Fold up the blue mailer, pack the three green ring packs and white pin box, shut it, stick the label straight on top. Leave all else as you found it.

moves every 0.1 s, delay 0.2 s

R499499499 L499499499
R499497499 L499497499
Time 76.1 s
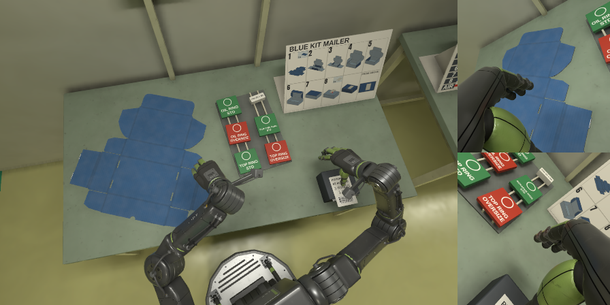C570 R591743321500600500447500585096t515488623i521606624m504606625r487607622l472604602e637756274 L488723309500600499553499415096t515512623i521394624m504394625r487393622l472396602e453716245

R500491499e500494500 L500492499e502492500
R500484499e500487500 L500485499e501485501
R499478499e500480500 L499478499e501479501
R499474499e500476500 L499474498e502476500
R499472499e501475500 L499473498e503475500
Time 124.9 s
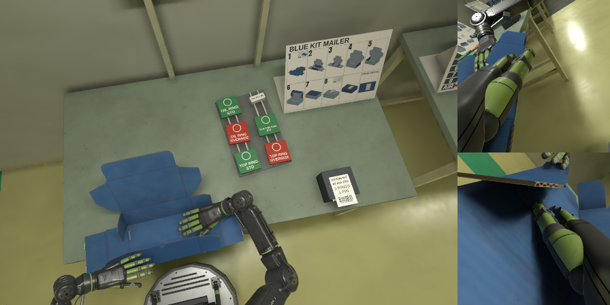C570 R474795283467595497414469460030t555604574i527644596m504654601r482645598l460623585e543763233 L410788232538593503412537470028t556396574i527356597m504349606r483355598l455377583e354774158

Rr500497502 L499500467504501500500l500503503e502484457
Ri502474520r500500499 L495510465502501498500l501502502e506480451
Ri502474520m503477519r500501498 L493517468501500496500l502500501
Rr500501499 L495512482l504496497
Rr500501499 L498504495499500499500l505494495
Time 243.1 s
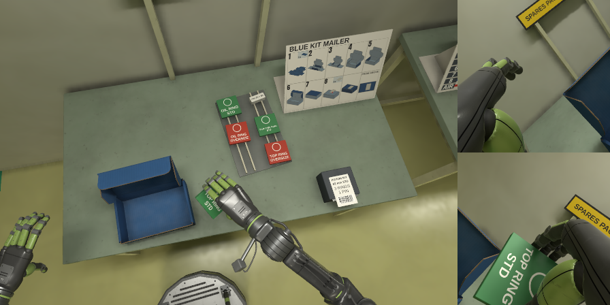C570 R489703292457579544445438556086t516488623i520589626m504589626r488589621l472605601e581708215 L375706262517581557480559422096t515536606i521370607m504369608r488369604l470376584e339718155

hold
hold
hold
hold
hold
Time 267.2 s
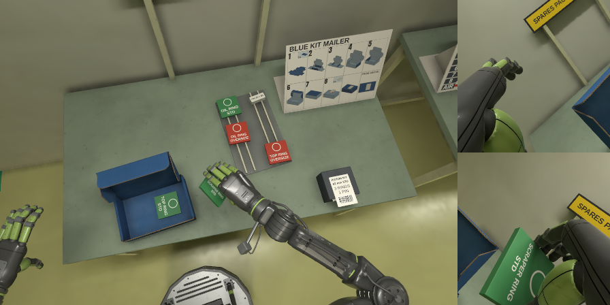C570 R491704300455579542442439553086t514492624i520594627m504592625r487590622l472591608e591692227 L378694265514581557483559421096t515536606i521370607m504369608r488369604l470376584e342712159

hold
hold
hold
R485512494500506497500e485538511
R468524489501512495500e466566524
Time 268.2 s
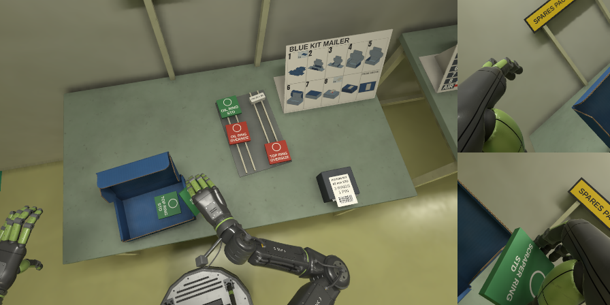C570 R472719294478582553452443567086t515492624i520594627m504592625r487590622l472591608e561729240 L377694264514581557483559421096t515536606i521370607m504369608r488369604l470376584e342712159

R455532486502518492500
R456533486501518492500e426523492
R456533486501518492500e431514490
R464533496498514493500e445507491
R479536512491507494500e469501497
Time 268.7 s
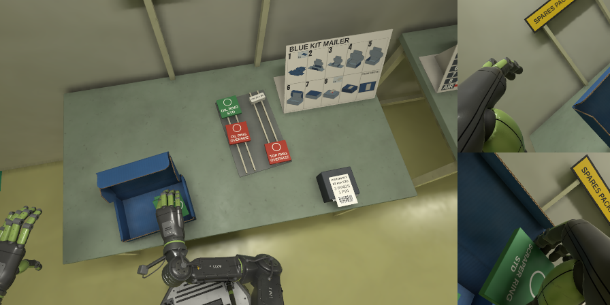C570 R448737288509582557470447580086t515492624i520594627m504592625r487590622l472591608e520746238 L377694264514581557483559421096t515536606i521370607m504369608r488369604l470376584e342712159

R491539523485502494500e485497504
R495539525482500495500
R496537521482499495500
R497535514482499495500
R499536509482499495500t501511502m500491499
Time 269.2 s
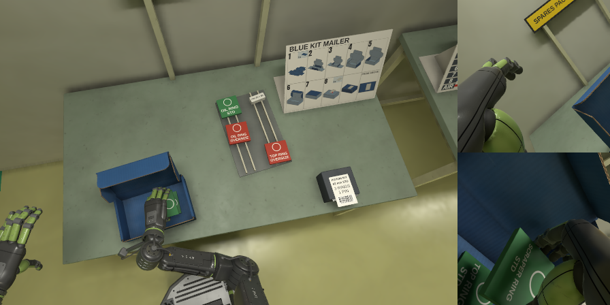C570 R441758296522591534471473592086t515492624i520594627m504592625r487590622l472591608e508745238 L377694264514581557483559421096t515536606i521370607m504369608r488369604l470376584e342712159

R500539506483500495500
R501536504487500496500
R501524501
R502512500499500500500t499511503
hold
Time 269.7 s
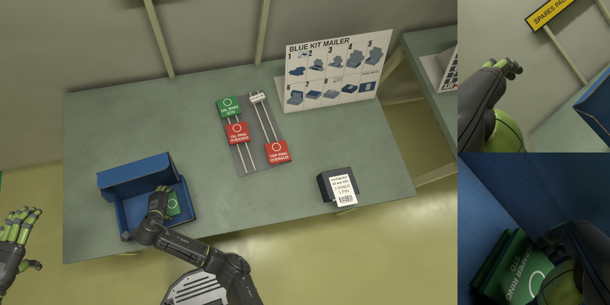C570 R440777299530595510469500595086t516492624i520594627m504592625r487589622l472591608e502743239 L377694264514581557483559421096t515536606i521370607m504369608r488369604l470376584e342712159

Rt498513503i500496500m500490500l500499500
hold
hold
hold
R501499499e492504488
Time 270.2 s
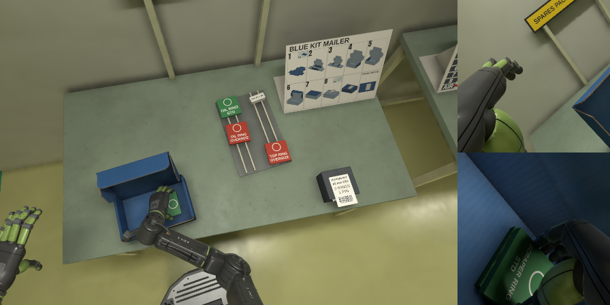C570 R440778299530595510469500595086t516491624i520594627m504592626r487589622l472590608e503743238 L377694264514581557483559421096t515536606i521370607m504369608r488369604l470376584e342712159

Re486508479
Re483508476
Re483506477
Re487503484
hold
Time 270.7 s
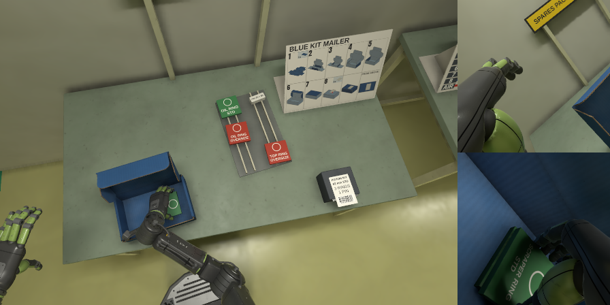C570 R440778299530595510469500595086t515492624i520594627m504592626r487589622l472590608e496747229 L377694264514581557483559421096t515536606i521370607m504369608r488369604l470376584e342712159

hold
Rt499511502i500498500m500491499
Rt499505501i500499500m500496500
Rt500499500i500501500m500501500
Rt500498499i500500501m500503500r500503500l501500500
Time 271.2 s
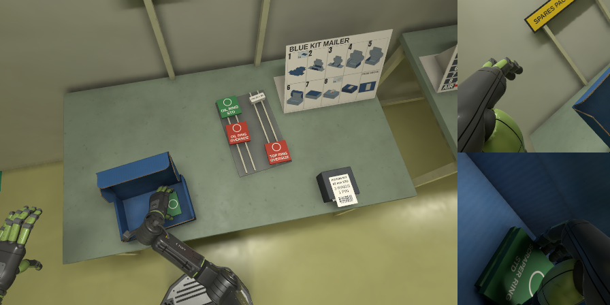C570 R440778299530595510469500595086t515491624i520594627m504592626r487589622l472590608e495747227 L377694264514581557483559421096t515536606i521370607m504369608r488369604l470376584e342712159

Rt500496499i500504500m500504500r500505500l500505499
Rt500493497i501510498m500514499r500512500l500512495
Rt500495498i501512496m500512499r500512499l500512495
Rt500501500i501508497r500510499l500510495
Ri500503499r500507499
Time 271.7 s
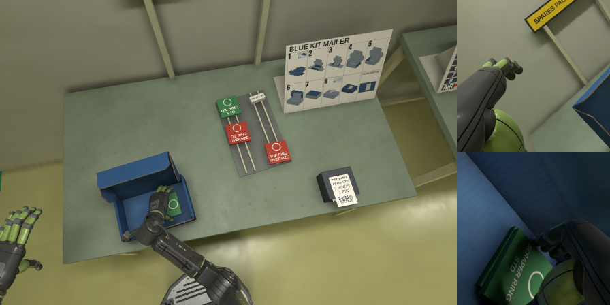C570 R440778299530595510469500595096t515484622i520601626m504603625r487599622l472599605e495747227 L377694264514581557483559421096t515536606i521370607m504369608r488369604l470376584e342712159

hold
hold
R501486499502500501500e504500505
R502469499506500502500e511498513
R503463497511500504500e518497516
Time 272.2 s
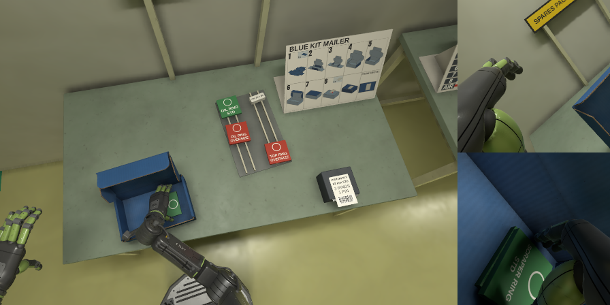C570 R440776299529595511469499595096t515487622i521606624m504607625r487608621l472606601e496747228 L377694264514581557483559421096t515536606i521370607m504369608r488369604l470376584e342712159

R503466495513500505500e522497516
R503470493514500505500e519499510
R503470493515500505500e514502503
R505467486516500505500
R508461477517500505500
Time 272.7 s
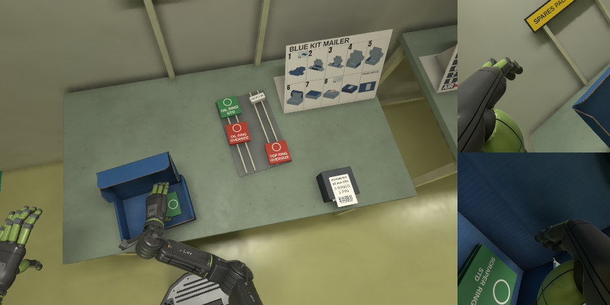C570 R441758297521592534470473592096t515487622i521606624m504607625r487608621l472606601e506747234 L377694264514581557483559421096t515536606i521370607m504369608r488369604l470376584e342712159

R514458475515498506500
R520458479513496507500
R529462491508492507500e536499504
R538466504502487507500e546496506
R544468511499484507500
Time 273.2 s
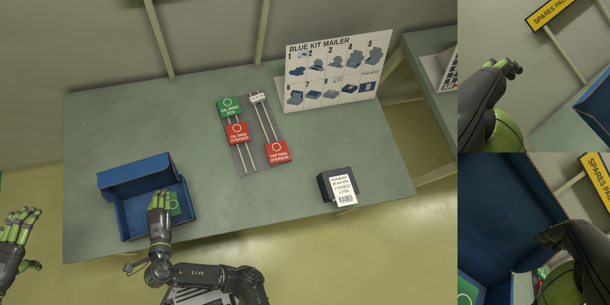C570 R447738288510582556471448580096t515487622i521606624m504607625r487608621l472606601e514749230 L377694264514581557483559421096t515536606i521370607m504369608r488369604l470376584e342712159

R545469512499483507500
R544468512499483507500
R543468511499483507500
R543469511499483507500
R543469511499483507500
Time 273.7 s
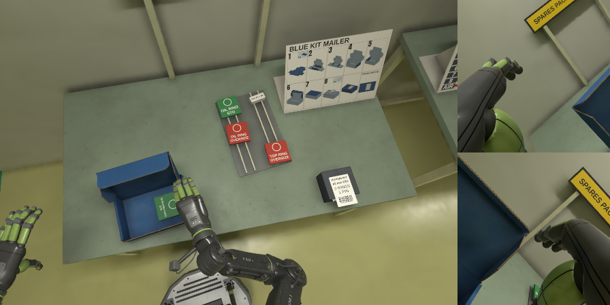C570 R470720294479582554453444568096t515487622i521606624m504607625r487608621l472606601e552738235 L377694264514581557483559421096t515536606i521370607m504369608r488369604l470376584e342712159

R542470510498484507500
R540472510498485507500
R531476508499488506500
R515486504
hold
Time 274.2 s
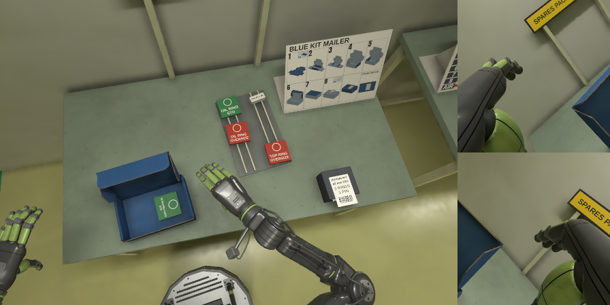C570 R490705299456579543442439554096t515487622i521606624m504607625r487608621l472606601e586707227 L378694264514581557483559421096t515536606i521370607m504369608r488369604l470376584e342712159

hold
R499499499
hold
hold
hold
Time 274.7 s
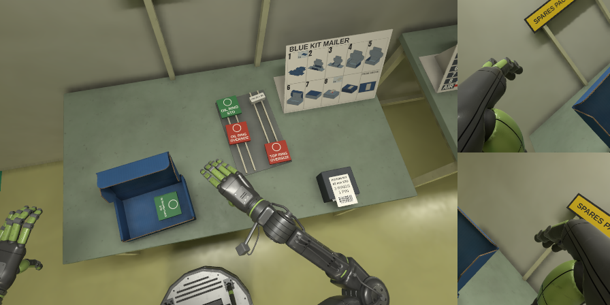C570 R491704300455579542442439554096t515487622i521606624m504607625r487608621l472606601e586705227 L377694264514581557483559421096t515536606i521370607m504369608r488369604l470376584e342712159

hold
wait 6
B502499500
B508495498
B517490497
B526486495
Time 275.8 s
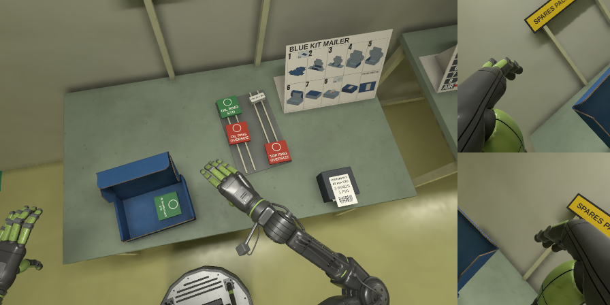C570 R491703300456579542442439554096t515487622i521606624m504607625r487608621l472606601e587705228 L378694265514580558483559421096t515536606i521370607m504369608r488369604l470376584e343712161

B534481494
B541477492
B547473491
B551471490
B555469490
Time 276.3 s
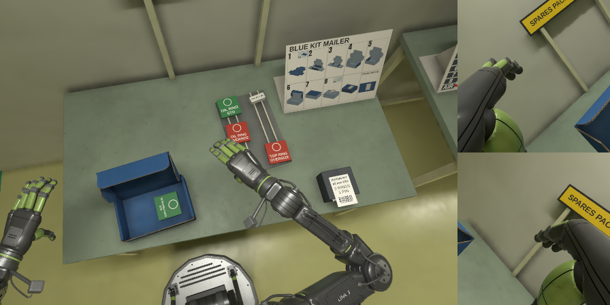C570 R499704322457579543444439555096t515487622i521606624m504607625r487608621l472606601e593705247 L385694289516581557481559422096t515536606i521370607m504369608r488369604l470376584e347712186

B558468489
B559467488
B559466488
B557467489
B555469490
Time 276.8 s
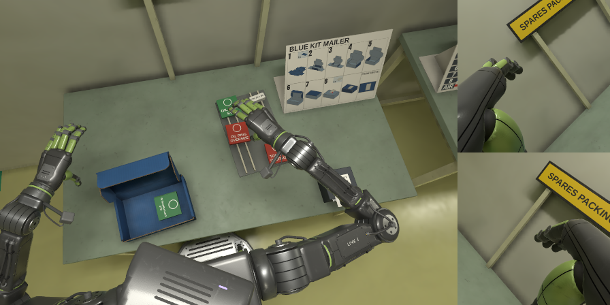C570 R513704356459579545446439558096t515487622i521606624m504607625r487608621l472606601e604705276 L398695328518581556478559422096t515536606i521370607m504369608r488369604l470376584e356712226

B552471490
B547473491
B541477492
B534481494
B526485495
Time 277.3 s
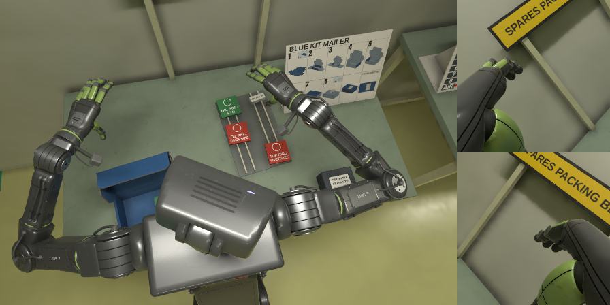C570 R527704385460579546448439560096t515487622i521606624m504607625r487608621l472606601e615705301 L411694361520581555475559423096t515536606i521370607m504369608r488369604l470376584e365712260

B518490497
B510495498
hold
hold
hold
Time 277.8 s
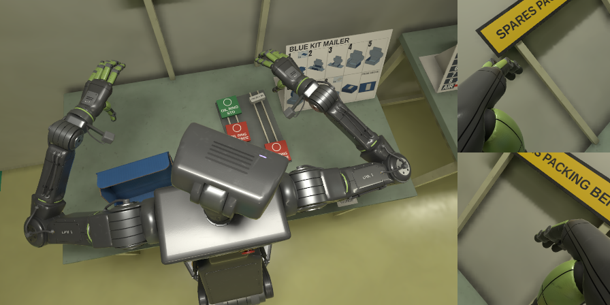C570 R531704393461579547449439560096t515487622i521606624m504607625r487608621l472606601e618705309 L415694371521581555474559423096t515536606i521370607m504369608r488369604l470376584e368712271

hold
hold
hold
hold
hold
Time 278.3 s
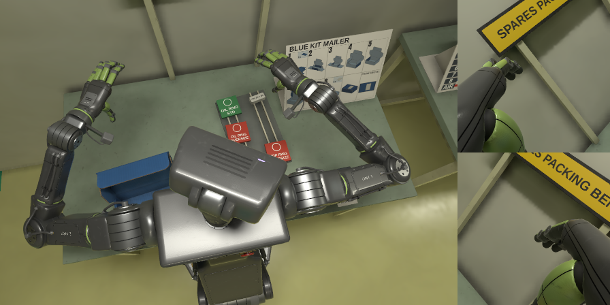C570 R531704393461579547449439560096t515487622i521606624m504607625r487608621l472606601e618705310 L415694371521581555474559423096t515536606i521370607m504369608r488369604l470376584e368712271

hold
R500499499
hold
hold
R489501501500491493500t500498499i500502499m500502499r500502499l500501499e494500517
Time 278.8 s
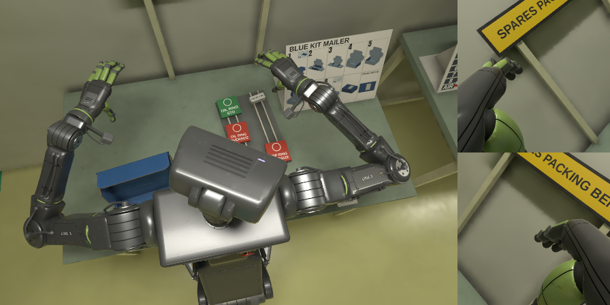C570 R531704393461579547449439560096t515487622i521606624m504607625r487608621l472606601e618705310 L415694371521581555474559424096t515536606i521370607m504369608r488369604l470376584e368712271

R478503504501481486500e486505534 L500499499
R473503506501476483500e479507543
R471505505501475483500
R470504504501475483500
R470504503501475483500
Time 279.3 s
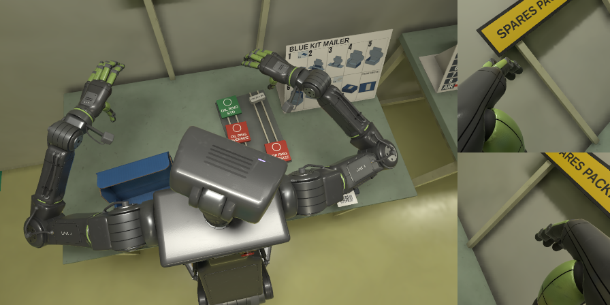C570 R521706395467587536420454538096t515485621i521608623m504609624r487610620l472607600e609707327 L415694371521581555474559423096t515536606i521370607m504369608r488369604l470376584e368712271

R471504502502475483500
R471507503502475483500
R471514504501475483500
R472522505501476483500
R477533505501480486500
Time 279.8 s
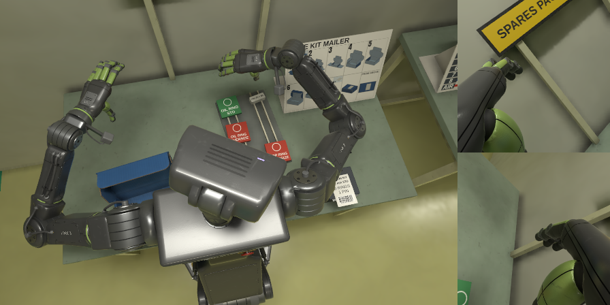C570 R506711397482595525402483493096t515485621i521608623m504609624r487610620l472607600e588706350 L414694371521581555474559424096t515536606i521370607m504369608r488369604l470376584e368712271

R484542505501485489500
R492547505501492494500
R498549505501497498500
R501550504
R502551504
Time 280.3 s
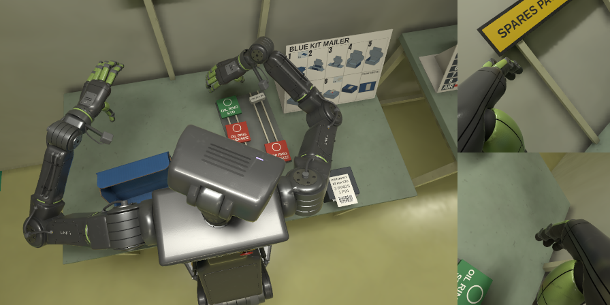C570 R498734401493597523405500470096t515485621i521608623m504609624r487610620l472607600e577711354 L414694371521581555474559424096t515536606i521370607m504369608r488369604l470376584e368712271

R501551504
R501548504
R501530503
R501510500
hold
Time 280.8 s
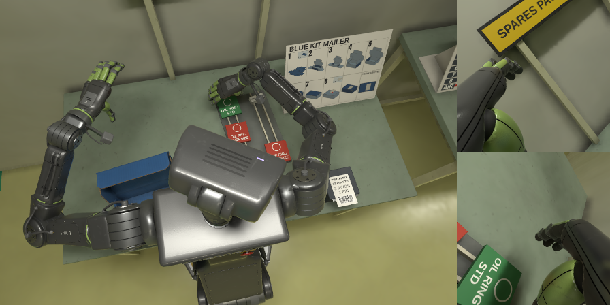C570 R498759403492597523405500470096t515485621i521608623m504609624r487610620l472607600e575720349 L414694371521581555474559423096t515536606i521370607m504369608r488369604l470376584e368712271

hold
hold
hold
R503513502
R506527504500501500500
R505533503
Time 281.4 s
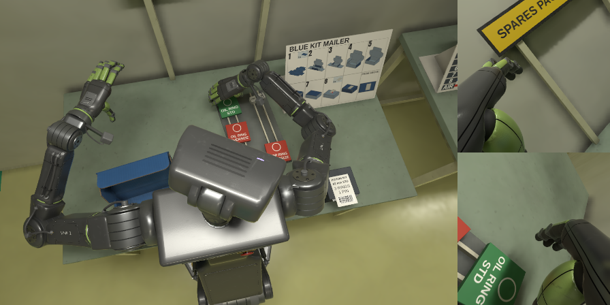C570 R498760403492597523405500470096t515485621i521608623m504609624r487610620l472607600e574721349 L414694371521581555474559424096t515536606i521370607m504369608r488369604l470376584e368712271

R503531501
R502524499
R501516499
R501507499
hold
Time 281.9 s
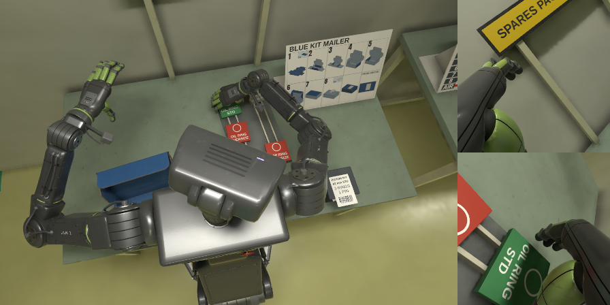C570 R500776405492597523404499471096t515485621i521608623m504609624r487610620l472607600e572726346 L414694371521581555474559424096t515536606i521370607m504369608r488369604l470376584e368712271

hold
hold
hold
R501499500
hold
R501498500
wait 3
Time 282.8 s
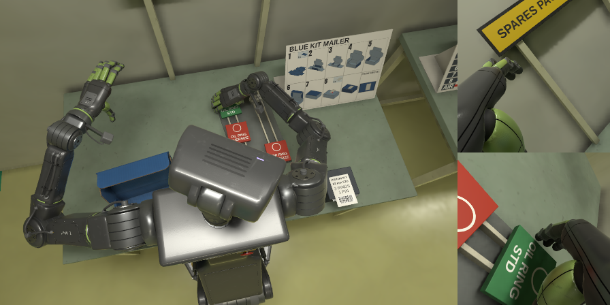C570 R500777405492597523404499471096t515485621i521608623m504609624r487610620l472607600e572726346 L414694371521581555474559424096t515536606i521370607m504369608r488369604l470376584e368712271

Rt500504502i500495502m500496501r500494501l500497503
hold
Rt500504502m500496501r500496501l500496502
Rt500504501i500498501m500495501r500493501l500496502
Ri500493501m500494501l500495503
Rt500506501i500494500m500494500r500495500l500495503
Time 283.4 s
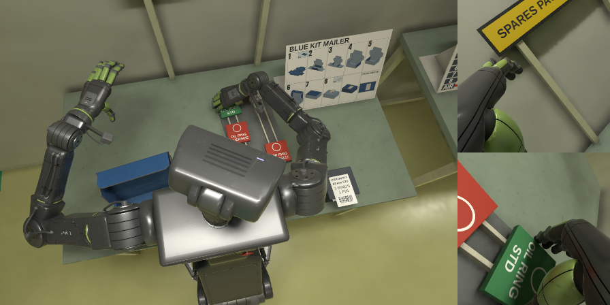C570 R500777405492597523404499471096t515489623i521604625m504604625r487603622l473599605e572726346 L414694371521581555474559424096t515536606i521370607m504369608r488369604l470376584e368712271

Rt500506501i500498500m500495500r500496500l500495502
Rt500501501i501505499m500495500r500496500
Ri501504500m500499500r500501500l500497501
Rt500505502i500496501m500499500r500499500l499504499
Rt499512503i500491502m500498500
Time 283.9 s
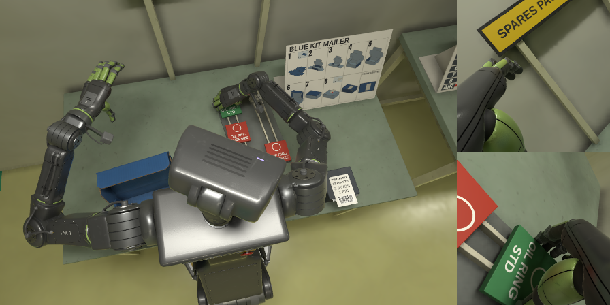C570 R500777405492597523404499471093t515491624i521603625m504597625r487597622l473590609e572726346 L414694371521581555474559424096t515536606i521370607m504369608r488369604l470376584e368712271

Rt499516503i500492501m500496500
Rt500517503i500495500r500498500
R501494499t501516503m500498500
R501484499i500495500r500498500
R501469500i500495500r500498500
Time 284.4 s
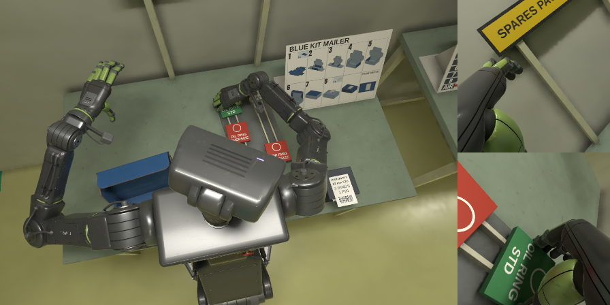C570 R500776405492597523404499471088t514494625i521598627m504596625r487595622l472593608e572726346 L414694371521581555474559424096t515536606i521370607m504369608r488369604l470376584e368712271

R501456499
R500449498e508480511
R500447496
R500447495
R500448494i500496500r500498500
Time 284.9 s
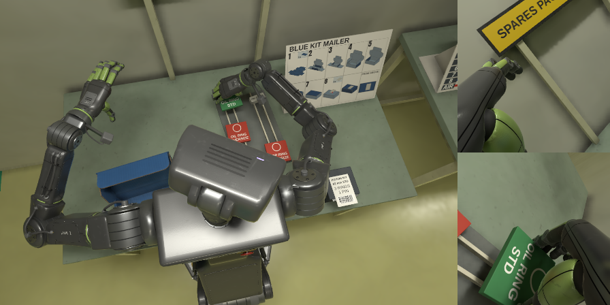C570 R500753404493597524404500471083t515497626i521595627m504595625r487594622l472593608e576718350 L414694371521581555474559424096t515536606i521370607m504369608r488369604l470376584e368712271

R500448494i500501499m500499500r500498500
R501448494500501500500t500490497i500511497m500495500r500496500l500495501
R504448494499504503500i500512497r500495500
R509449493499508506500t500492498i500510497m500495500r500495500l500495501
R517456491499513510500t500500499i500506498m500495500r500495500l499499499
